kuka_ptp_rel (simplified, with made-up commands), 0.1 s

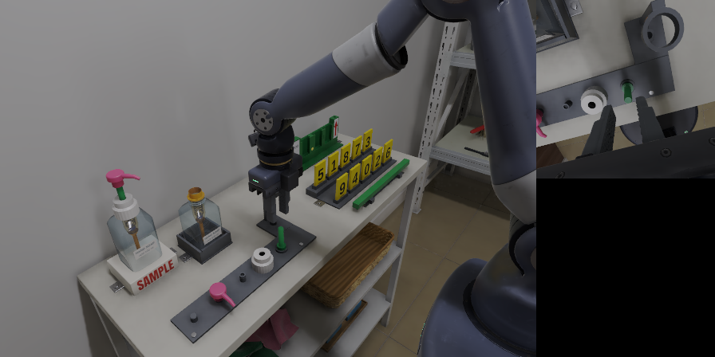R joints -7 35 89 0 55 12, 504 57 931, 0 0 -100, -8 -100 0, 28. Torso joints 499. Base. Camera 127 532 1400, 54 -65 -54, -78 -62 -4

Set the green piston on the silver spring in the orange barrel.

PTP_REL {A1 0.05, A2 0.08, A3 0.17, A4 0.00, A5 -0.25, A6 -0.05}
